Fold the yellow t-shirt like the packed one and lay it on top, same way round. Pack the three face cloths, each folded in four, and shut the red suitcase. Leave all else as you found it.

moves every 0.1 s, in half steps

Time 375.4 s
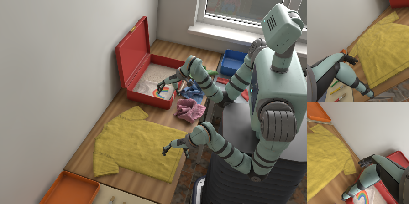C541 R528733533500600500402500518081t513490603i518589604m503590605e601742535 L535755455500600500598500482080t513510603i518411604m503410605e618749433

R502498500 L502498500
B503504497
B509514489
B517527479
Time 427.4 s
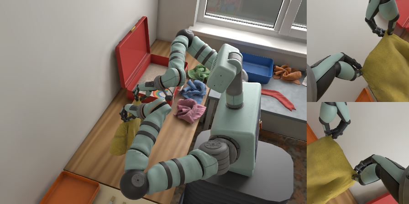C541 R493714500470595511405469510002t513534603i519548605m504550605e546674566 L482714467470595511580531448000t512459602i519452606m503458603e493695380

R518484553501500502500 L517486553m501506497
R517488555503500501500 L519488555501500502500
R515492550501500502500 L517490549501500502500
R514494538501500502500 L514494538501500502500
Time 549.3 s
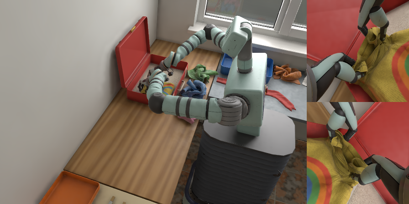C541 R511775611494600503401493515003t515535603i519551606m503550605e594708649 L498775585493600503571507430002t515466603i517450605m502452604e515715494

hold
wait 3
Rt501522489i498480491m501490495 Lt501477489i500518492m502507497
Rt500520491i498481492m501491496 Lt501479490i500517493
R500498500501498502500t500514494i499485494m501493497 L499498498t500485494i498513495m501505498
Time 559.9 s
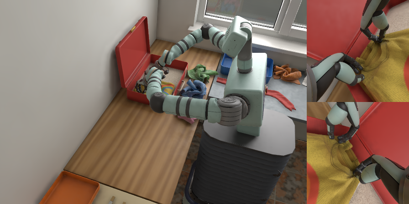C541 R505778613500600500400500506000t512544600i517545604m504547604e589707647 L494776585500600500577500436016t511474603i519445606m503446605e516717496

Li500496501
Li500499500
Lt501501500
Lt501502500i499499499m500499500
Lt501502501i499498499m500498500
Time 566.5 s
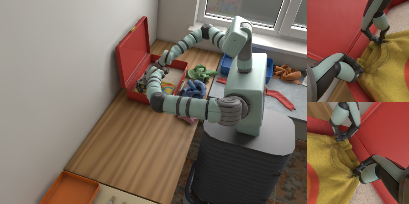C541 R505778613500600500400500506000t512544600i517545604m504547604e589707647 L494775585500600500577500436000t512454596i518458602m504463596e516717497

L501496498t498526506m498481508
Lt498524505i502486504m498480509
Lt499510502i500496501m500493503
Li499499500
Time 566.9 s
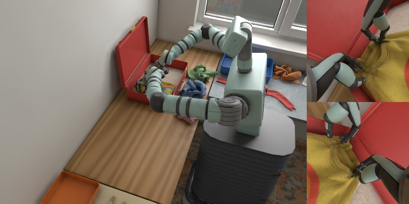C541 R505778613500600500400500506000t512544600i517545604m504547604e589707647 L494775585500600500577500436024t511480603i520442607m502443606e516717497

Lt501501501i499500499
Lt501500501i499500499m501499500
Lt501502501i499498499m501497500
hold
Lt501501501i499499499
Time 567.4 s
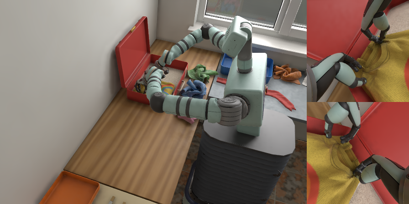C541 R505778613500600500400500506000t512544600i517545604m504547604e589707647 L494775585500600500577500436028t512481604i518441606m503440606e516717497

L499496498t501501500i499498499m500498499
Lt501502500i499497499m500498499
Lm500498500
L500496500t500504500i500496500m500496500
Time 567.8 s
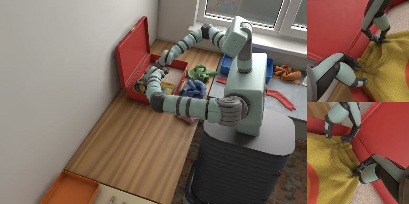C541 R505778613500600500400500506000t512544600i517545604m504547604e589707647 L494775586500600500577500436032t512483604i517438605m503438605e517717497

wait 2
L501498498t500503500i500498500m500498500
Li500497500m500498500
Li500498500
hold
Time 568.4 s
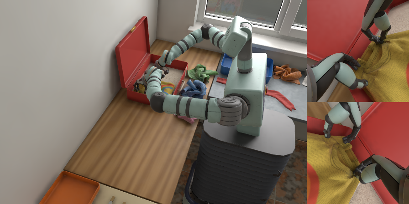C541 R505778613500600500400500506000t512544600i517545604m504547604e589707647 L494775586500600500577500436040t512487604i518434605m503434605e517717497

L501500498
L501510498
L503520497
L503520497
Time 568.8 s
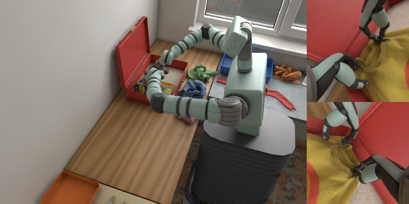C541 R505778613500600500400500506000t512544600i517545604m504547604e589707647 L494778586500600500577500436041t512487604i518434605m503434605e517719497

L501516498
L501508498
Lt501501500
hold
hold
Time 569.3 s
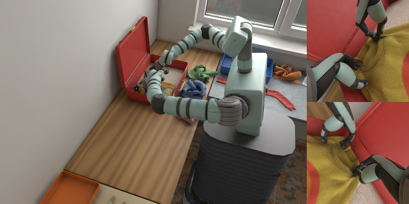C541 R505778613500600500400500506000t512544600i517545604m504547604e589707646 L494781586500600500577500436042t513488604i518434605m503434605e518720498

hold
Lt500500501
Li500499500
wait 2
Lt500492499i500505500m500502500
Lt501485497i500509499m500505499
Lt501481496i500513498m500507499
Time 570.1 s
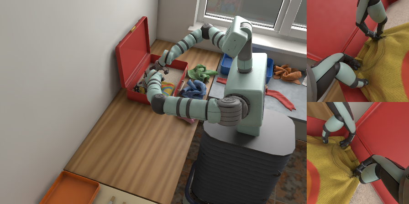C541 R505778613500600500400500506000t512544600i517545604m504547604e589707646 L494781586500600500577500436034t513483604i518437605m503435605e518720498

Lt501483496i500511498m500507499
Lt500491498
Lt500498500i500503500m500504500
Lt500503502i500500501
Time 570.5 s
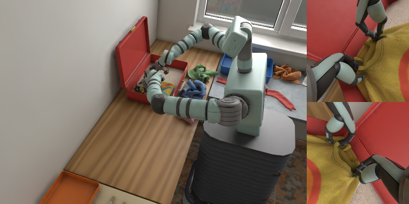C541 R505778613500600500400500506000t512544600i517545604m504547604e589707646 L494781586500600500577500436012t514470602i518447604m503443604e518720498

hold
Lt500503502
Lt500500501i500501500m500502500
hold
Lt500498499i500502500m500503500
Lt500493498i500505499m500504500
Lt500489496i500508498m500505499
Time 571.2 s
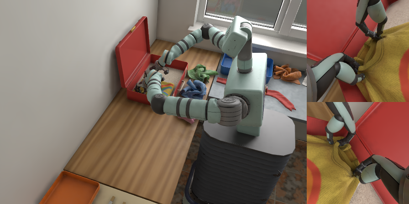C541 R505778613500600500400500506000t512544600i517545604m504547604e589707646 L494781586500600500577500436008t514469603i518449604m503447604e518720498

Lt501483493i499512496m500507498
Lt502481491i499513495m500508497
Lt503481490i499514494m500507497
Lt503480490i500515494m501506498
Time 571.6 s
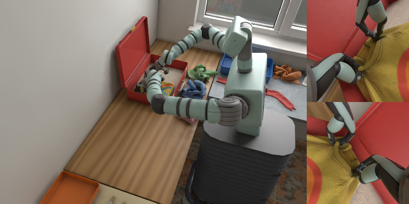C541 R505778613500600500400500506000t512544600i517545604m504547604e589707646 L494781586500600500577500436000t513465601i517452604m503452603e518720498

Lt503479489i500516493m501506498
Lt503478489i499517493m501506498
Lm500508497
Lt502477488
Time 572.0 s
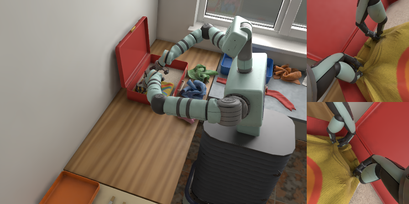C541 R505778613500600500400500506000t512544600i517545604m504547604e589707646 L494781586500600500577500436000t512462601i523455604m504453603e518720498

Li494515493m500508497
hold
Li495516492
Lt506480489i497517491m501509496
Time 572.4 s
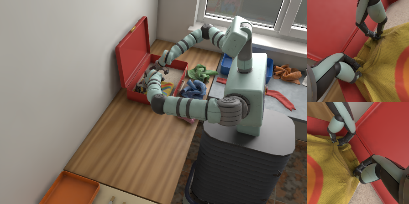C541 R505778613500600500400500506000t512544600i517546604m504547604e589707646 L494781586500600500577500436000t509461600i517454604m503453604e518720498

Li498518491
Lm501509496
hold
hold
Lt506479489
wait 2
Lm501510495
Li497519491
R501494498 L501494498
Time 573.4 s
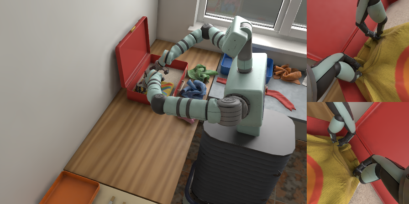C541 R505778613500600500400500506000t512544600i517545604m504547604e589707646 L494781586500600500577500436000t510460601i519454605m504453605e518720498

R499490498501500502500 L499488498502500501500t506479488
R496484501501500504500 L499480498503498503500
R494482502501498504500 L499476496501498504500m500510495
R494484502501498504500 L498478499501498504500
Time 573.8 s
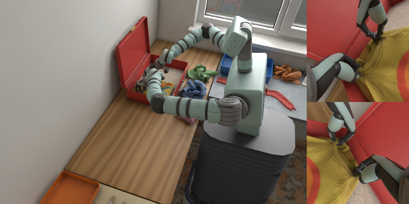C541 R504776614498600501400498505000t512544600i517546604m504547604e590706647 L493778586498600501578502437000t510461601i518454605m504453605e517719497

R494488502501498504500 L496482499501498504500
R492492502502498506500m500491496 L496488499502498506500
R490496503502500506500 L494492500502498506500t507478488
R490500503504500505500 L492498500502498506500m501510495
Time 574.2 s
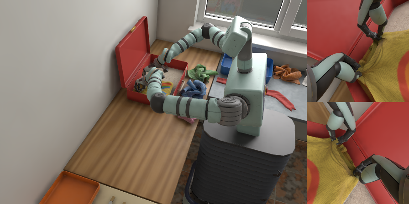C541 R502775615494600502400494504000t512543600i517545604m503546604e590706647 L492775586494600502579506438000t509461601i518454605m503453605e517718497

R489504503504498505500i500483491 L490502501504498505500
R489506503502498506500 L492504500504500505500i498520490
R492506502502498506500 L491504498502500506500m501511495
R496502501 L495502497
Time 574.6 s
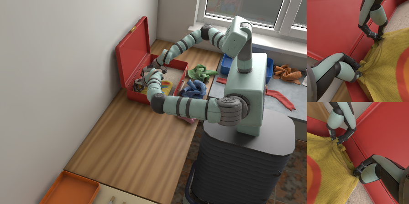C541 R499776616490599503401490502000t512543600i517545604m503546604e589709646 L489777587490599503579510439000t510461601i519454605m503453605e517719498

hold
hold
hold
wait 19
R499498498t504515492i500485493m501492496 L499496498
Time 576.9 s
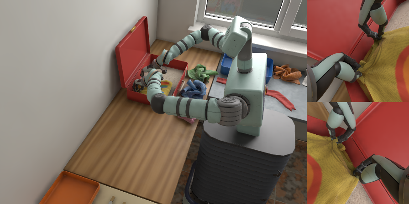C541 R499777616490599504401490502000t512543600i517545604m503546604e589709646 L489777587490599503579510439000t510461602i519454605m504453605e518720498

R498498499501500502500t504511494i500487494m501494497 L498496499501500502500t505486493i498514493m500507496
R496496499501500504500t503506497i500491496m501496498 L498496499501500504500t504500500i499504498m500502499
R496496499501500504500t502494502i500499499m501501499 L496498499501500504500t503509503i499497500m500498500
R498496499501500504500t501485505i501506501m500505501 L498498499503500503500t503513503i498494500m500495500
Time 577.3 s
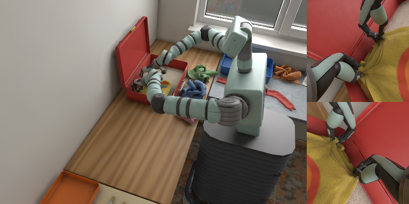C541 R498777617488599504401488502000t512541601i517546604m503546604e589710646 L488777588488599504578512439001t511466603i518452605m503452605e518720498

R499496498501500504500t501485505i501504501 L499496498503500503500t503511503i498496500m500496500
R499498498501500504500t501485503i500507501m500507501 L499496498502500506500t502512501i499493500m500493500
R499496498504500505500t500494501i500503501m500503501 L499496498t500504500i500497500m500497500
R501492498t500494500i500506500m500505500 L499492498501500504500t499504499i501496500m500496500
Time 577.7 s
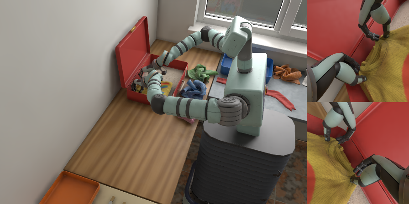C541 R497776617485599506401484502014t513526605i518553606m503553605e589711646 L487777588485599505578515439018t513477605i517446605m503446605e518720498

R501484498501500504500t500498500i500502500m500501500 L502484499502500506500t499501499
R504462499502500506500t500495500i500504500m500504500 L506462498502500506500t500502500i500497500m500497500e494480500
R506440500502500506500t500498500i500501500m500501500 L505440496504500505500t500502500i500497500m500497500e490466495
R511438501t500497500i500503500m500504500 L507438494
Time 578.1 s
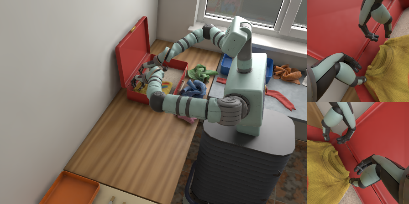C541 R498767617481598506402481502021t513523605i518556606m503556605e591707648 L487768588481598507577520440023t513478604i518443605m503443605e516716497

R513448500m500502500 L509446489500502500500t500502500m500498500
R519456501t500498500i500503500m500503500 L514454483
R524458503t500498500 L513458475498502499500i500499500m500499500
R533460505499500498500t500498500 L519460467498504499500t500501500
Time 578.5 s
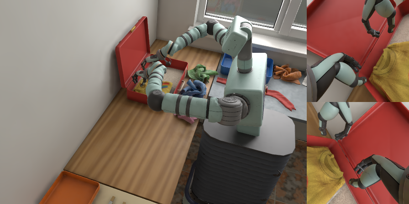C541 R502758618481598506402481502025t513521605i518559605m503559605e596701650 L490759584481598507576519438026t513480604i518441605m503441605e514711492

R542462506t500498500i500501500m500501500 L525462459t500501500i500499500m500499500
R548464506499500498500 L529466452499504498500i500499500
R552470507i500501500m500501500 L531470445t500502500i500499500m500499500
R557474508499500498500t500499500i500501500 L533474438497504497500e488476447
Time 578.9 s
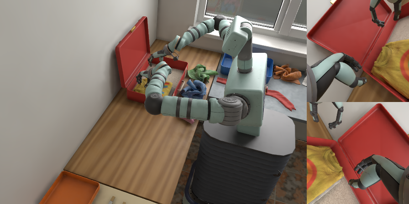C541 R513752620482598506402482502028t513519605i518560606m503560605e606695653 L497752573482598507575518436028t513481604i518440605m503440605e511706482

R561480509t500499500i500501500m500501500 L535478435i500499500m500499500e492476446
R552484507499500498500 L531486443498502499500
R539490505 L522490456
R521496502 L511496476
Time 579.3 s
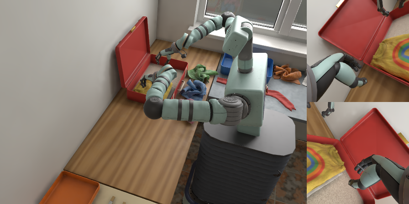C541 R523749622483598506402483502029t512519604i518560606m503560605e616690654 L502749562483598506574517435030t512482604i518440605m503439605e510702472

L504498493499500498500
hold
L501498498
R503496497 L503496495500502500500
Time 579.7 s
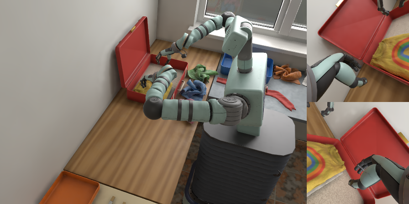C541 R523749622483598506401483502029t512519604i518560606m503560605e617690654 L502749562484598506574516434030t512482604i518440605m503439605e510702471

R511496488501494498500 L509496489499506498500
R521498479500486494500 L520498482499510496500
R530498468500478492500 L529500472496516495500
R538500459499472490500 L536502466495522491500
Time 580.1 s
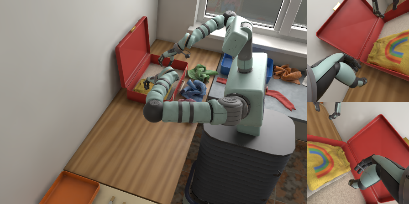C541 R529750617487599504401488489029t512518604i518560606m503560605e619689654 L507750557487599505567512427030t512482604i518440605m503439605e510702467

R541502456499468490500 L538504466495524489500
R541504456499468490500 L539508470493524492500
R539506457498468488500 L538510472493524492500
R537508457498468488500 L539512476495524489500
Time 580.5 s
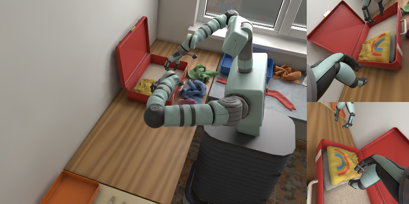C541 R538751608495600501406495465029t512518604i518560606m503560605e621687654 L516752551495600502553505415030t512482604i518440605m503439605e510702459

R539510457499470490500 L541512477495524491500
R539510457500470492500t500499500 L542512481496524493500
R539512457500468494500 L541514483496524495500
R539518457499466496500i500501500m500501500e489502499 L543520485499524498500t500501500i500499500
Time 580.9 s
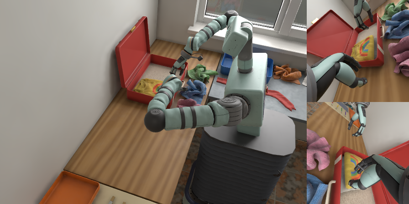C541 R546755598500600501417500444030t512518604i518560606m503560605e621688654 L525756547500600500536500407030t512482604i518440605m503439605e511704455

R539522455498466499500 L544524487500524500500
R537526456500468500500 L543526489500524500500m500499500
R537530456500468500500 L543528491499524498500
R535532458500468500500 L542528494499524498500
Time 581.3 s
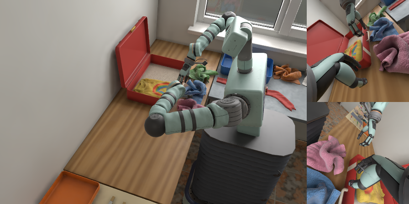C541 R554762589500600500434500425031t512518604i518561606m503561605e618690654 L534763545500600500518500402031t512483604i518439605m503439605e511709454

R529528466500474500500 L534524496500520500500
R522520475500482500500 L524518497500514500500
R512508486500490500500 L514508498
R505500494 L506500498
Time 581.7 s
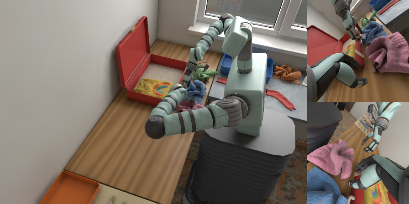C541 R558766585499600500444500417031t512518604i518561606m503561605e616693654 L539766545500600500510500400031t512483604i518439605m503438605e512713454

hold
hold
R500502494499498498500 L505502503500508500500
R497508490 L509510508500516500500e499500511
R495516491500496500500 L514516512500522500500e498504515
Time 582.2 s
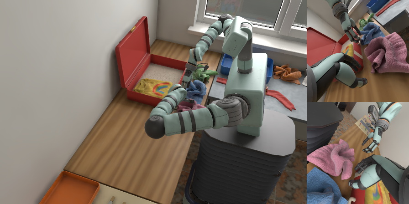C541 R558767584500600500444500417031t512518604i518561606m503561605e614694654 L540768546500600500504500400031t512483604i518439605m503438605e511713455

R497522489501492502500 L517522514500528500500e498508520
R497528489501492502500 L515528514502532499500
R497530490500492500500 L512530511502532499500
R500532492500494500500 L509532508500522500500
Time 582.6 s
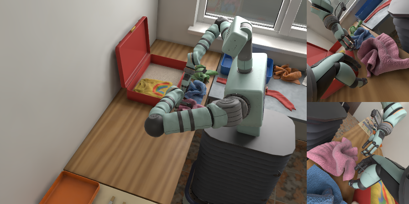C541 R556773582500600500450500414031t512518604i518561606m503561605e609699654 L542774549500600500481500402031t512483604i518439605m503438605e511715459

R500536492 L506534505500512500500
R500540494 L503536503
R501542496 L502540501
R501536498 L502534501501500502500
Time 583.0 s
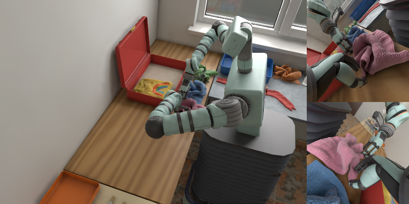C541 R556783581500600500450500413031t512518604i518561606m503561605e607706653 L543783550501600500475500403031t512483604i518439605m503438605e512721461

R501526498 L502524499
R501512498 L501510498
hold
R501500498502498499500 L501500498
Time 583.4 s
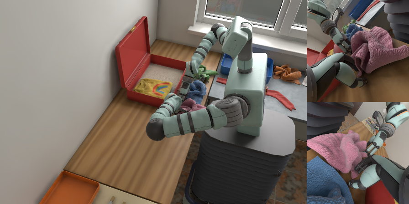C541 R556786581500600500450499413030t512518604i518561605m503561605e606709653 L543786551500600500475500403031t512483604i518438605m503438605e513723461

Ri500501500
R502500499
Rt500501500i501500500 Lt500498500i500502500m500502500
Rt501505500i500497500m500499500 Lt501496500
Rt500501500i500499500 Lt500499500i500501500
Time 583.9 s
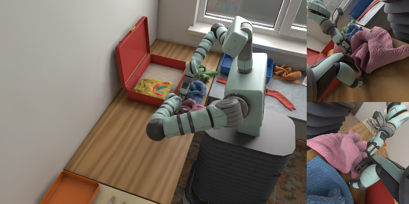C541 R556786581500600500451500413029t512519604i518560605m503561605e606709653 L543786551500600501475501403029t513481604i518439605m503440605e513724461

Rt500504500i500498500m500498500 Lt500496500i500503500m500502500
Rt500501500i500498500m500498500 Lt501490498i500507499m500504499
Rt500503500m500499500 Lt500499500i500503500m500502500
Rt501507498i500495499m500498499 Lt500495499i500503499m500503499
